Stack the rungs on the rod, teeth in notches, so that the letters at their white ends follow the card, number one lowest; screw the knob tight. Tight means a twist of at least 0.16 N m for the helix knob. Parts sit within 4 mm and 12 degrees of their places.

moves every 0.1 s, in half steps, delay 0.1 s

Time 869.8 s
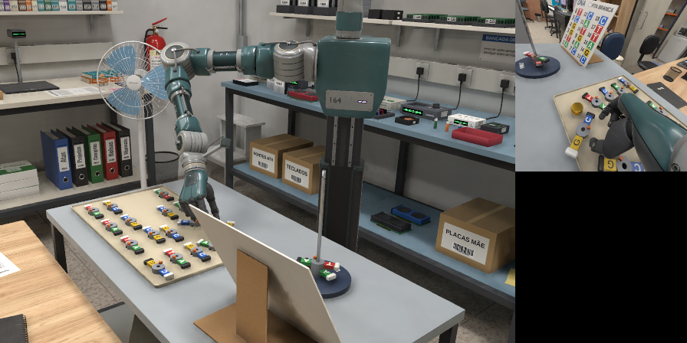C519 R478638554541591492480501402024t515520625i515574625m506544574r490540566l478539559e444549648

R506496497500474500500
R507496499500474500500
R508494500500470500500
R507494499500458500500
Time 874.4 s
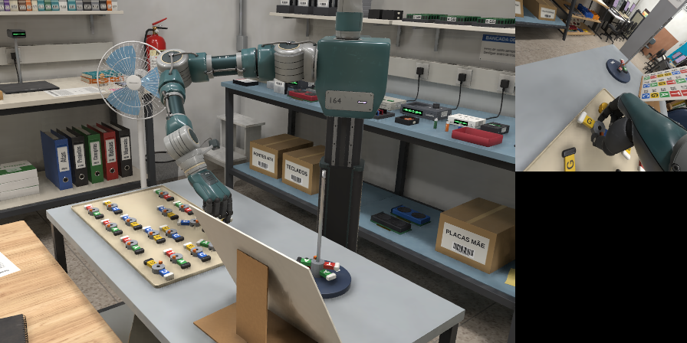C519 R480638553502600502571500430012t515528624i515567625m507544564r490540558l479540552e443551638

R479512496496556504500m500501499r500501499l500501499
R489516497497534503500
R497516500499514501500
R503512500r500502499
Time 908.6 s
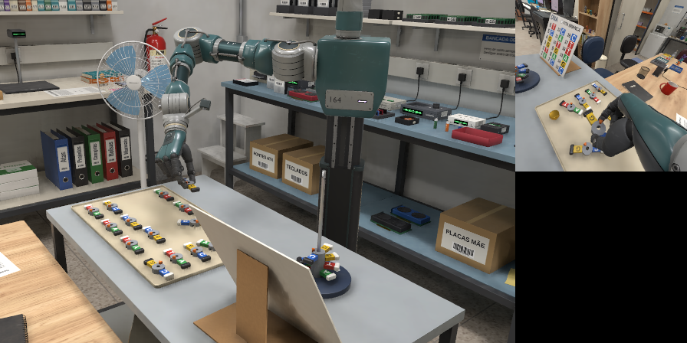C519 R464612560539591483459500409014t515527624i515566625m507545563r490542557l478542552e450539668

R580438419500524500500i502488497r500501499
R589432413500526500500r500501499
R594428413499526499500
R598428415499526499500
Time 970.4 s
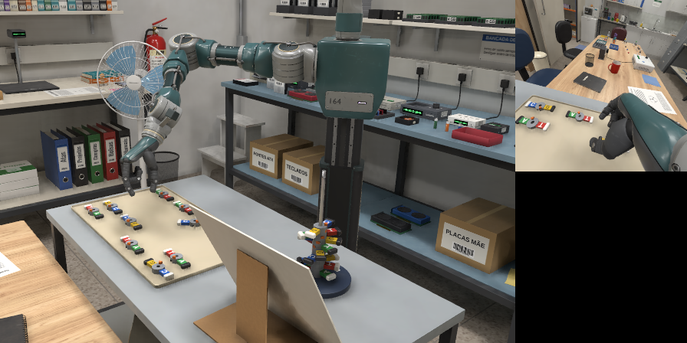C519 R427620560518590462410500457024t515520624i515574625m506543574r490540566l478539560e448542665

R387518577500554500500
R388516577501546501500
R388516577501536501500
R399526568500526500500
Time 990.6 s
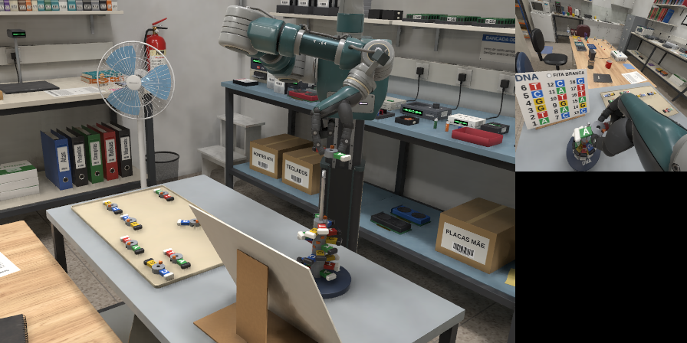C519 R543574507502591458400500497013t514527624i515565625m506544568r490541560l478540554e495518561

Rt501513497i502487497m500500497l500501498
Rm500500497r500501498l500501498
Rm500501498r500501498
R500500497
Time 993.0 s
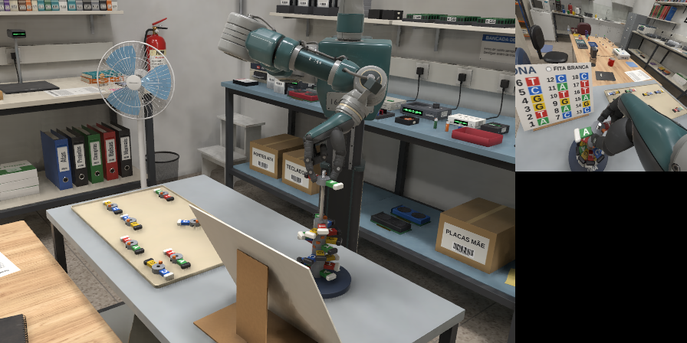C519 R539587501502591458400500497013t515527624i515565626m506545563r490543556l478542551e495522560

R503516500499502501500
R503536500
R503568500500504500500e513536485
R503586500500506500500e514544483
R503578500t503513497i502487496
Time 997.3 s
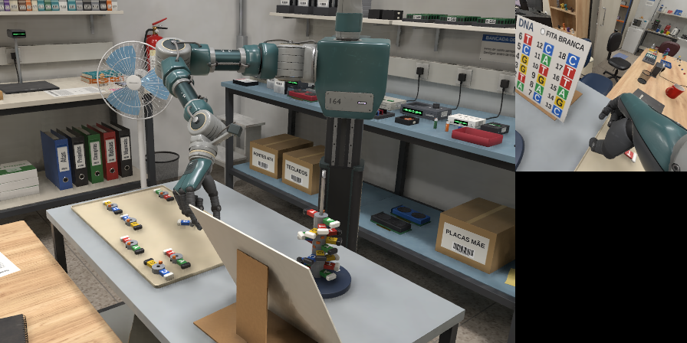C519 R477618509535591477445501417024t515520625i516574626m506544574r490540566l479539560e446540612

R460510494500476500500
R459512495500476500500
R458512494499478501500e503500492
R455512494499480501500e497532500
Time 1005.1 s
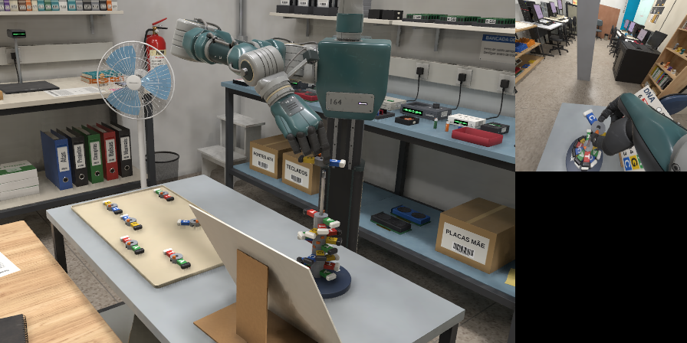C519 R539576500540591514534500406013t516528624i515566625m507545563r490543556l478541551e463526583

R507514507
R503510503t500512497
R501506501
R503506500
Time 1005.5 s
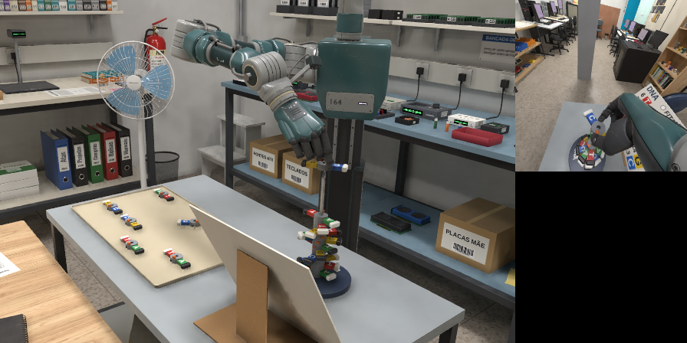C519 R539579500540591514534500406013t516528624i515566625m507545563r490543556l478541551e463527583

R504506501
R504504501
R503502503
hold
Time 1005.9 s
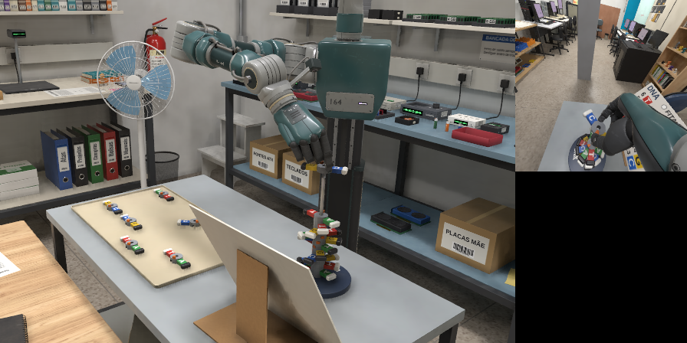C519 R540580500540591514534500406013t515528624i515566625m507545563r490543556l478541551e463528583

hold
hold
R503522503e501506496
R503542503
R503538503
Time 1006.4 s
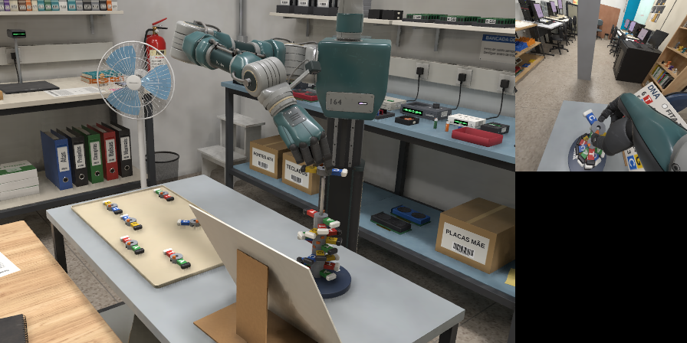C519 R540584501540591514534500406013t515528624i515566625m507545563r490543556l478541551e463528582

hold
hold
R503498503
hold
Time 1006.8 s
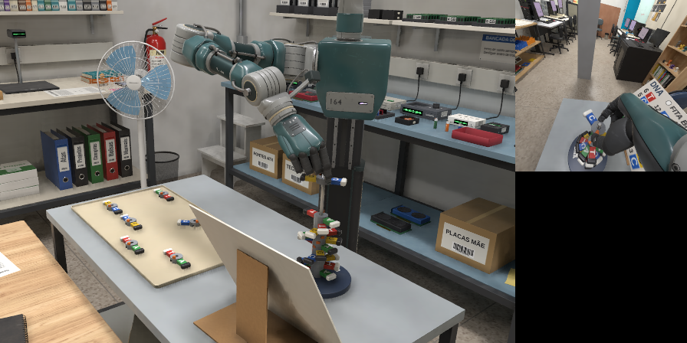C519 R539586501540591514534500406013t515528624i515566625m507545563r490543556l478541551e463529582

R503508500
R503522500
R503546500500504500500
R501568501500506500500
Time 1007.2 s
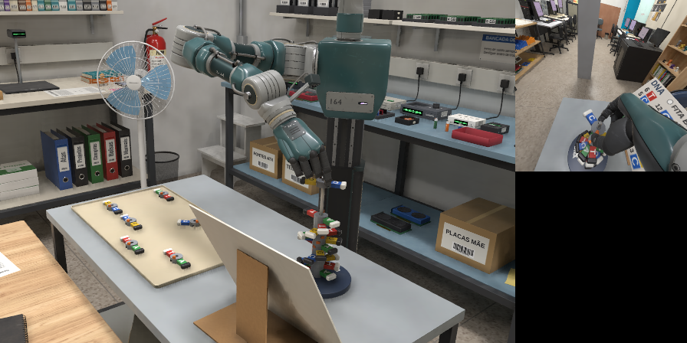C519 R540591500540590514533500406013t515528624i515566625m507545563r490543556l478541551e463531582

R503572503e504522490
R503556503e506518489
R503532500499502501500e503512494
R501518501e501512496
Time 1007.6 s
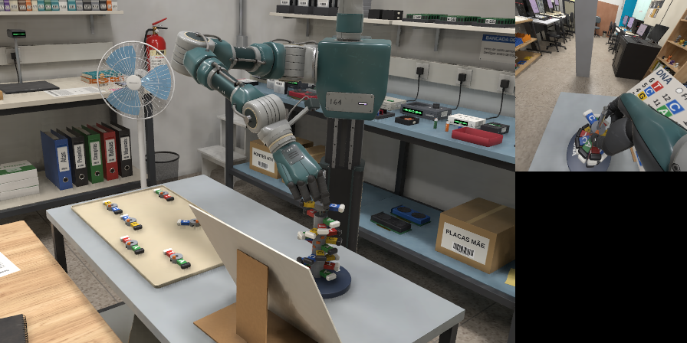C519 R540602500540590513531500405013t515528624i515566625m507545563r490543556l478541551e463535580

R503514503e501512496
R501510501e501510496
R501506501t500506499i501494499e500504500
Rt500501500i500501500
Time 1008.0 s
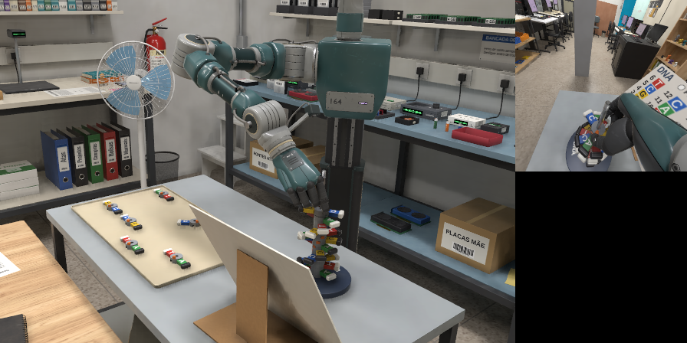C519 R539604501540591513531500405013t516527624i515566625m507545563r490543556l478541551e464536580

Rt500499500
Rt500499500i500501500
Rt500498500i500502500
Rt500498500i500503500
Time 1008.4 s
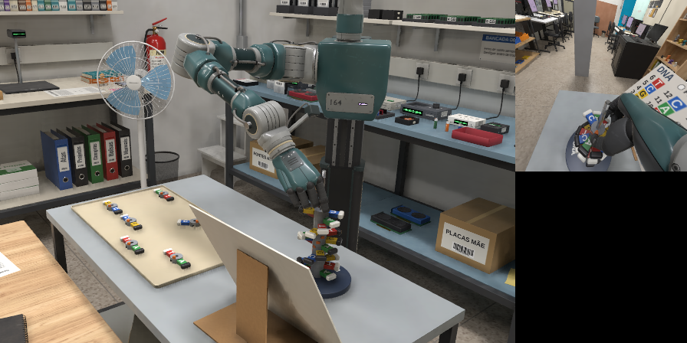C519 R539604500540591513531500405017t516525625i515568626m507545563r490543556l478541551e464536580

Rt500494500i500506500m500499504r500498503l500499501
Rm500499506r500497504l501498505
Rm500500506r500498507l500499504
Rt500499500m499500506l500499502
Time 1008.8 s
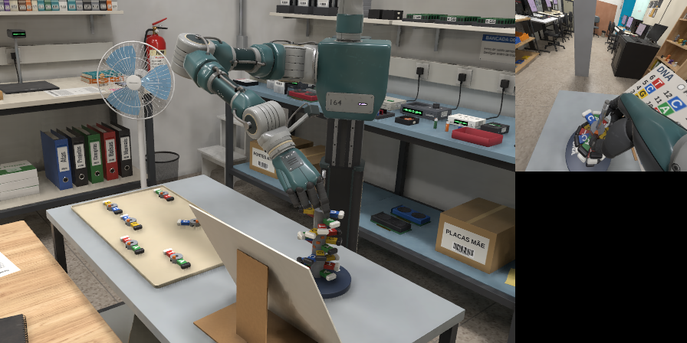C519 R539604500540591513531500405024t515520625i515574626m507544568r490540561l478540555e464536580

Rm499500505r500500504l500500502
Rm500499504
Rm500500502r500500502
Ri500499500r500500502l501500502
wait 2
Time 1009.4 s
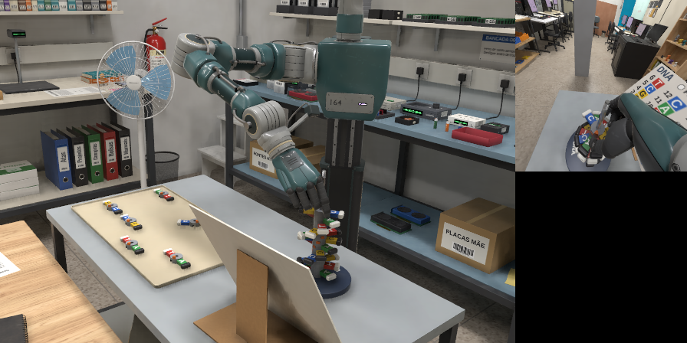C519 R539604500540591513531500405024t515520625i515574626m506544574r490540566l479540558e464535580

R497486500l500500501
R489472497
R462458490
R436456489
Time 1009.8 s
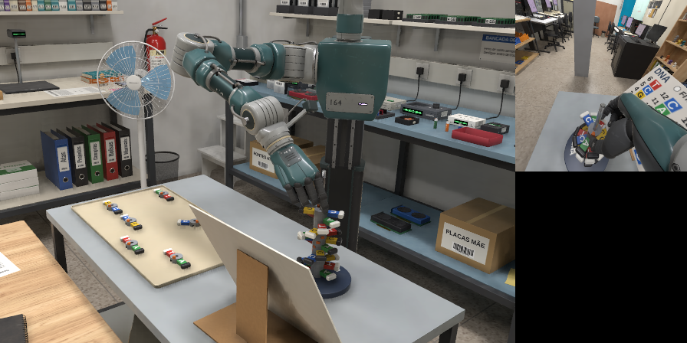C519 R536600499540591513531500405024t515520625i515574626m506544574r490540566l478539559e462535582

R418470505500498500500
R416492529500492500500e460522553
R417518559501476501500e458532560
R423532578501460501500
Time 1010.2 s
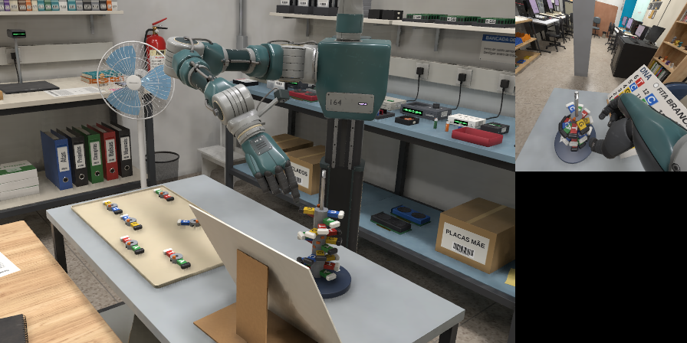C519 R519597504539591515537500407024t515520625i515574626m506544574r490540566l478540559e455539592

R433536580501444501500
R443532570500434500500
R451528562501430499500
R457528559501430499500e507520487
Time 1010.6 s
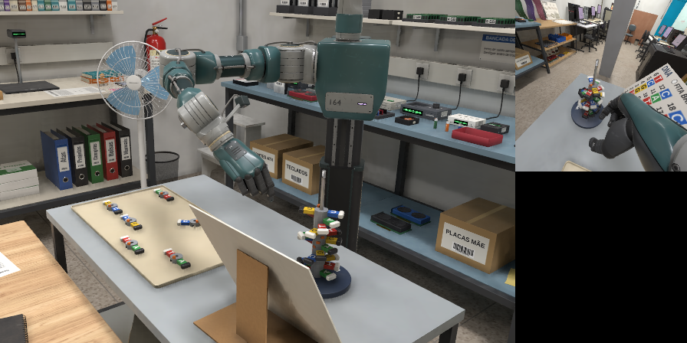C519 R506604519530591530571500430024t515520625i515574626m506544574r490540566l478540559e451548598

R458526558501430501500
R457526559500430503500
R457526559501430501500
R456526560501430501500
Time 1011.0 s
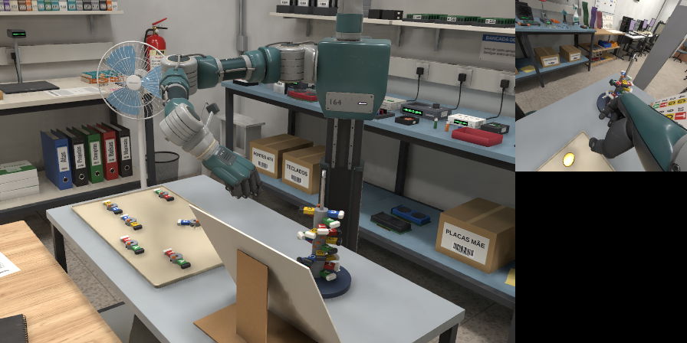C519 R496609531513591540595499470024t515520625i515574626m506544574r490540566l478540559e453551595

R458526560501430501500
R458526560501430501500e510504482
R458526560503430503500e509500486
R457526562501430504500e504500490
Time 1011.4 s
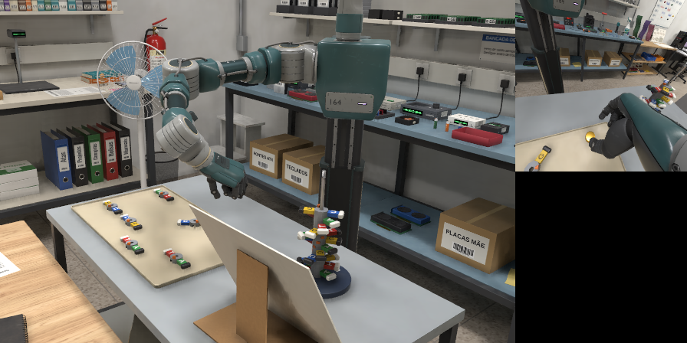C519 R486615542494591541599499517024t515520625i515574626m506544574r490540566l478540559e454552593

R457528565500428503500e499502501
R453528566500430503500
R447528572500432503500
R441536580501436504500
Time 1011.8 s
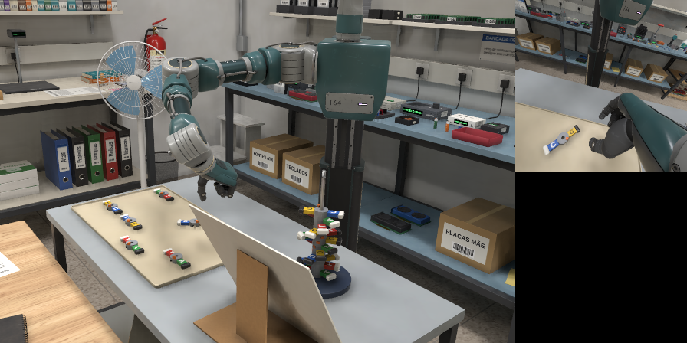C519 R475620555475591533580500560024t515520625i515574626m506544574r490540566l478540559e452552596

R446552573501450501500
R457564556501468501500
R476560532501484501500
R491546514e504512493
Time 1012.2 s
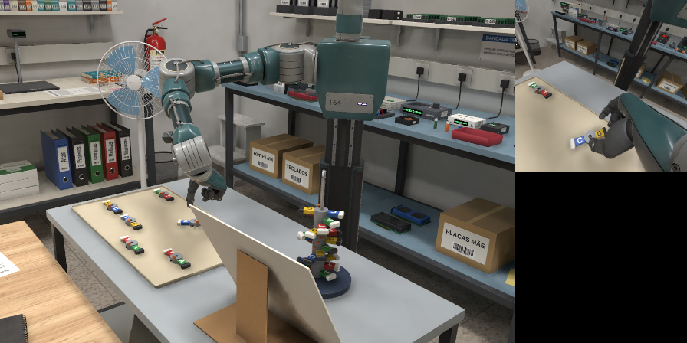C519 R466632567467591526562500578024t515520625i515574626m506544574r490540566l478540559e450556602

R501524501
R503508500
hold
hold
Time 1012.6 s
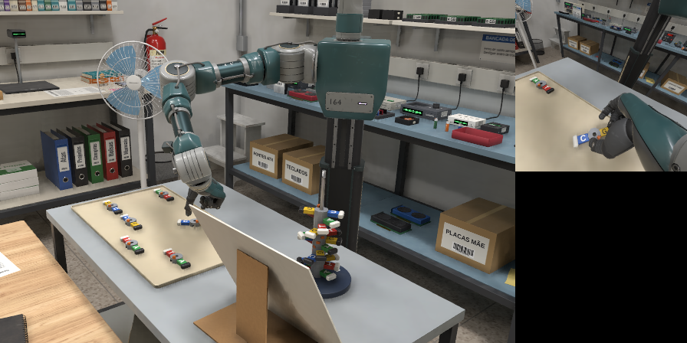C519 R466635567467591526562500579024t515520625i515574626m506544574r490540566l478540559e450556601

hold
R500508500t500504499i500496499
R497520500500498500500t500506499i500495499m500500498r500500497l500500499
R497534500t500503500i500497500m500500501r500500499l501500500
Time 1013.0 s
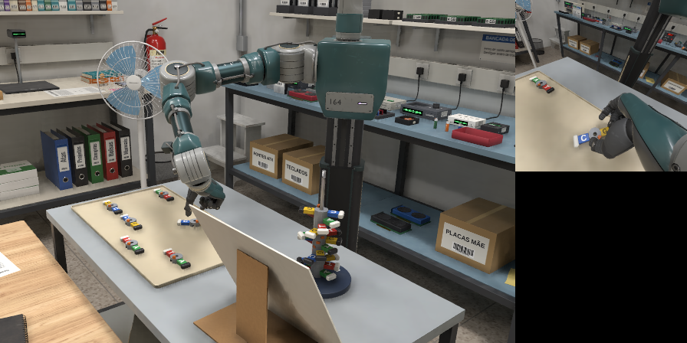C519 R465637567467591526561500579019t515523624i515571625m506544573r490540565l478540559e450557601

R500540500500498500500t500503500i500497500m500500499r500500498l501500499
R501532501t500498500i500502500m500500501r500500502l500500501
R503518503t500501500i500498500m500500501
Rt499504500i499496500
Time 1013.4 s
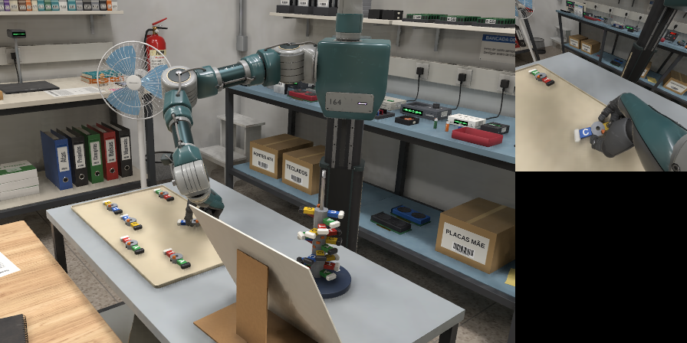C519 R465643567467591526561499580018t515524624i515570625m506543574r490540566l478539559e452560599

Rt500504500i500496500
Rt500504500i500496500
Rt500502500i500497500r500500499
Rt500503499i500496499m500500498r500500497l501500498
R501496501t500505499i500494499m500500497
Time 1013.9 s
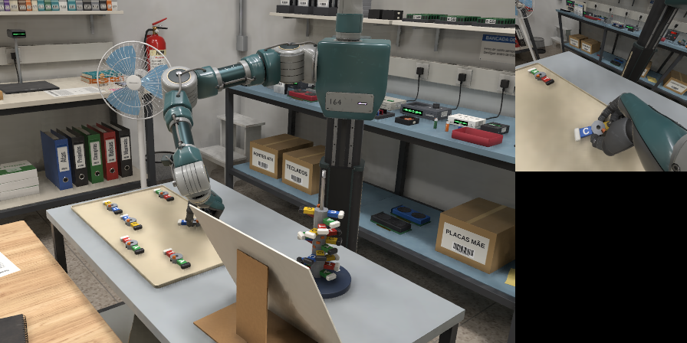C519 R465643567467591526561500580014t515527624i515567626m506543574r490540565l479540559e452560599

R501484501m500500497r500500497l500500497
R504466499i501495499m500500497r500500497
R514432492499508501500m500500497r500501498l500500498
R524408482500518500500e493464507
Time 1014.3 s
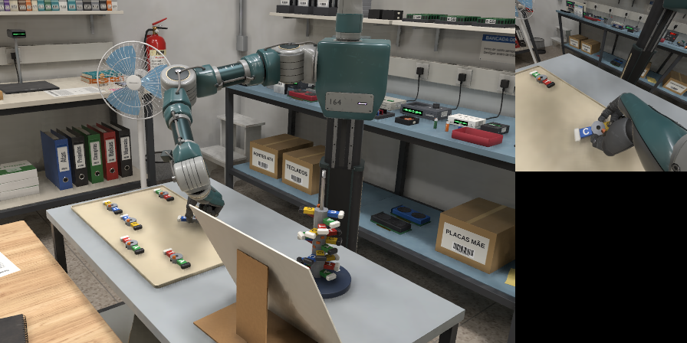C519 R465637566467591526562500579013t515527624i515566625m506544569r490540562l478540556e451557601

R540400464500538500500e499466496
R553412451500554500500e504476484
R556430448500566500500e504486487
R550444454500568500500e500488500
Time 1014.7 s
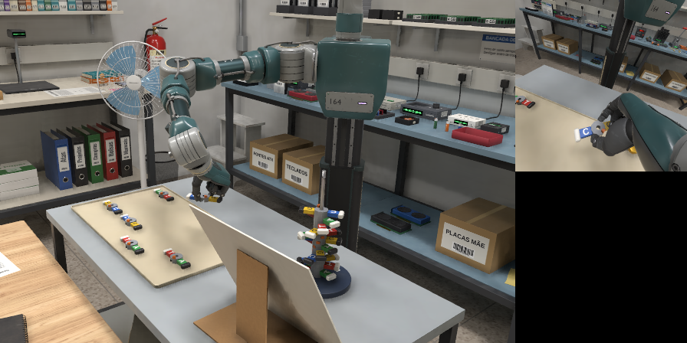C519 R475619558477591535584500554013t515527624i515566625m506543568r490541561l479540555e451552599

R544452459501570499500e497490506
R541454462500570500500e493490515
R540454464499570499500e488490525
R543454464499570499500e487488530
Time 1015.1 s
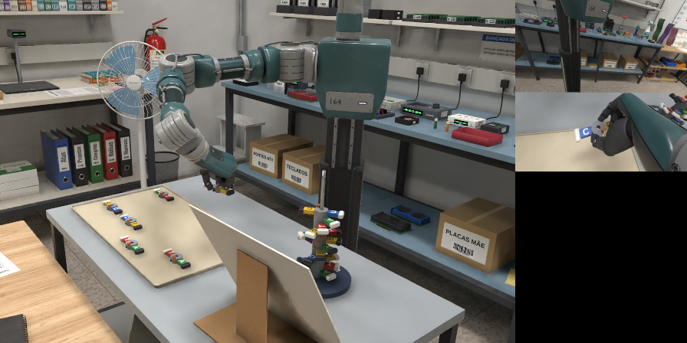C519 R484610549496591542600500509013t515527624i515566625m506543568r490541561l479540555e450549601

R541454465499570499500
R541452465500570500500
R541454465500570500500
R541454465499570499500
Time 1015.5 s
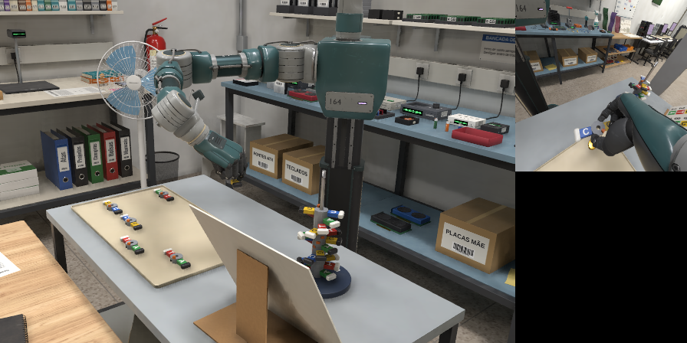C519 R492601542516590540592501462013t515527624i515566625m506543568r490541561l479540555e447547608

R543454466497570500500
R543454466497570500500e491480542
R544454468500570500500e491476540
R543454466500570500500e494474531
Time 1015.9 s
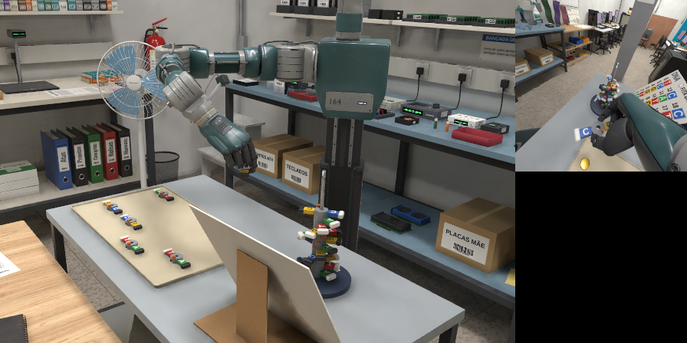C519 R501592534532591528564500423013t515527624i515566625m506543568r490541561l479540555e445543616

R544454468500570500500
R546454467499570501500
R548456467499570499500
R553456465499568499500
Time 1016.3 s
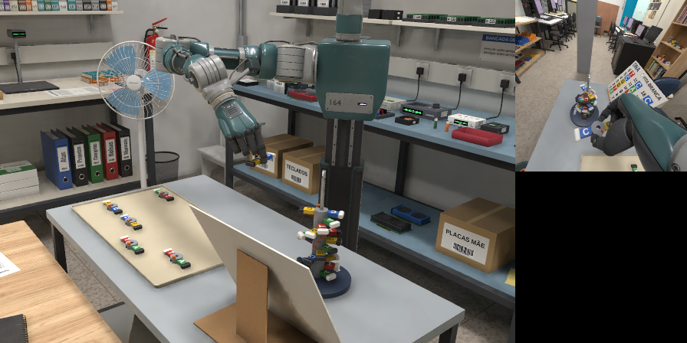C519 R510583527541591510522501402013t515527624i515566625m506543568r490541561l479540555e445538618

R563456458499566499500t502505499i500496499r500500499
R573456448500564500500
R583466436500552500500
R588478427499536499500e555458390
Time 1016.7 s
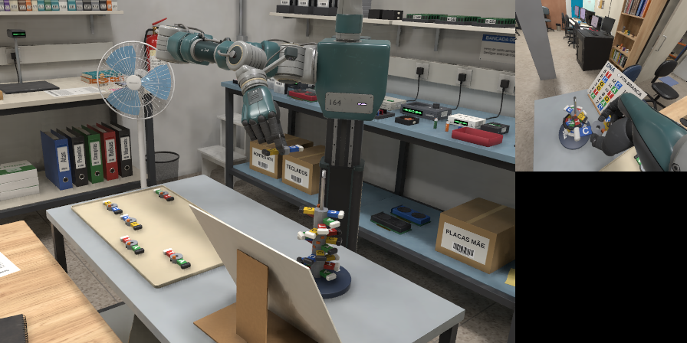C519 R523575516541591492481501402013t516527624i515567625m506543568r490541561l479540555e450529604

R577490439499520499500e552468410
R554496458
R528500480
Rt499505499
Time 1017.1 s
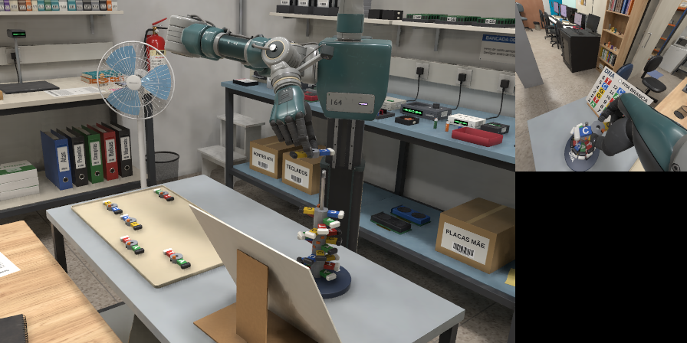C519 R534574506541591489472500404013t516527624i515567625m506543568r490541561l479540555e458525590

hold
hold
hold
hold
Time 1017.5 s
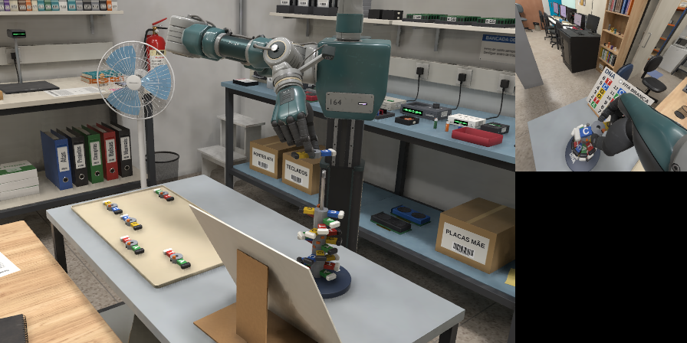C519 R534574506541591488472500404013t515527624i515567625m506543568r490541561l479540555e458525590

hold
Rt501509498i501491498
Rt501513497i502487497m500501498r500501498l500501498
Rt501513497m500500497
Rt501514497m500500497r500501497l501501498
Ri502487496m500500497l500501498
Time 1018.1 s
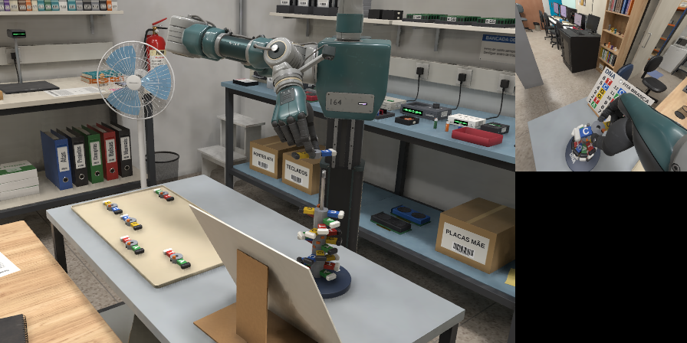C519 R534574506541591488472500404012t515528624i515566626m506544566r490542558l479541553e459525590

Rr499501498
R507500499
R511504494m500501499
R519508487
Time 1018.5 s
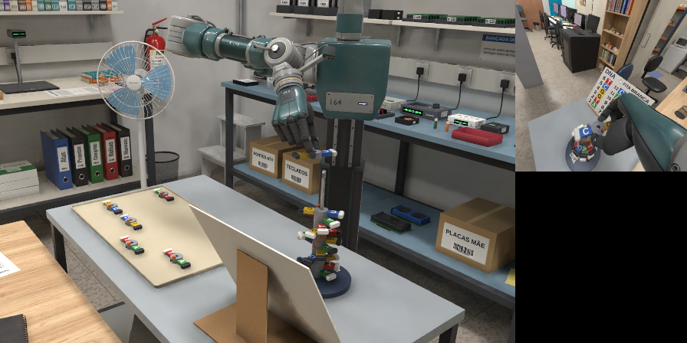C519 R535575505541591488472500404013t515528625i515566625m506544563r490543557l478541552e459525589

R524512482
R523516480
R520518486
R511514492
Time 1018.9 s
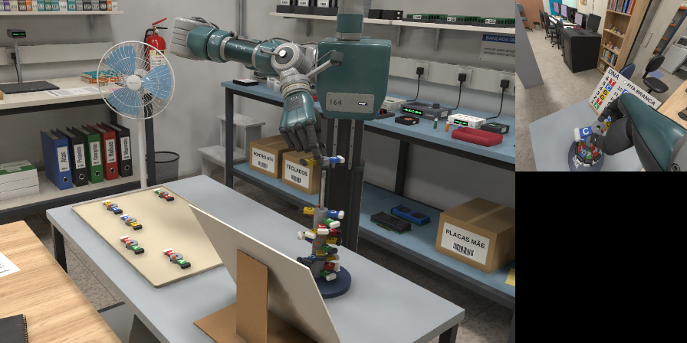C519 R539578501541591489472500404013t515528625i515566625m506545563r489543557l478541552e462526584

R507510499
R504508501
R503506503
R501506501
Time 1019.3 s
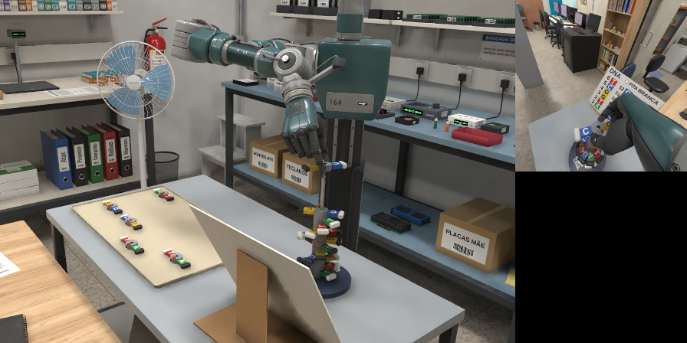C519 R539580501541591489472500404013t515528625i515566625m506545563r489543557l478541552e462527584

R501506501
hold
hold
hold
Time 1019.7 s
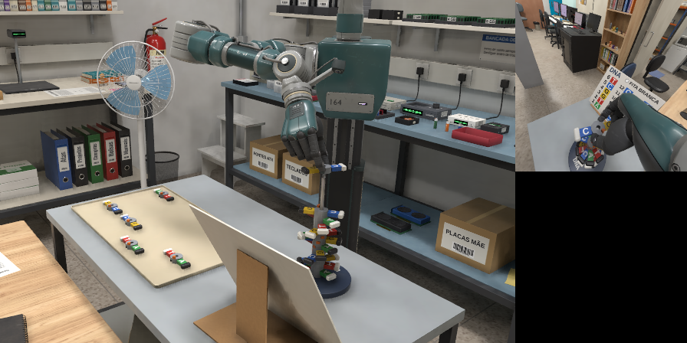C519 R539581501541591489472500404013t515528625i515566625m506545563r489543557l478541552e462527583

R504522501
R504542501
R503540503
hold
hold
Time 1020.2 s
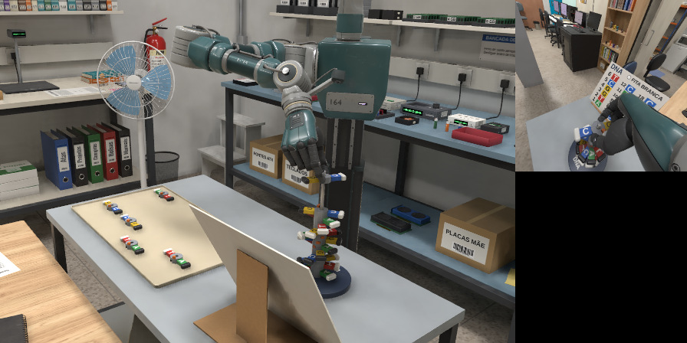C519 R539587501541591489472500404013t515527625i515566625m506545563r489543557l478541552e462531583

hold
hold
R503512500e504498496
R503528500500502500500
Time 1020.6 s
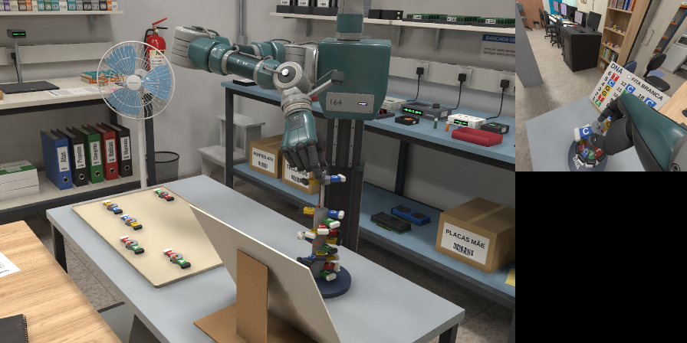C519 R539587501541591489472500404013t515528625i515566625m506545563r489543557l478541552e462531583

R503550500
R501562501500502500500
R501554501
R503534503
